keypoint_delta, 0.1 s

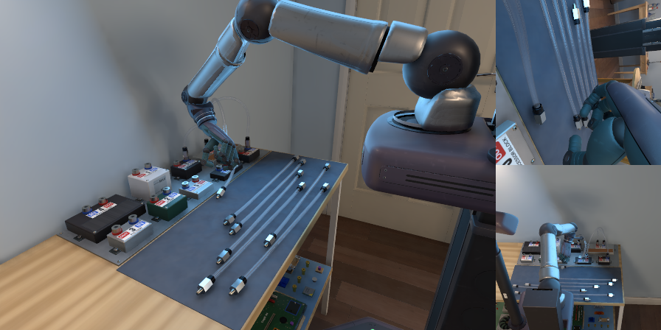R -99 362 784, -23 83 -51, 97 13 -23, 16, tips 17 26 106, 17 69 107, 6 44 74, -10 41 66, -22 39 59. Base. Camera 451, -1 40 91, 100 3 0

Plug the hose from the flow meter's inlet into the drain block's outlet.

R500501501497498499505499497t500500500i499500500m500500500r500500499l500500499
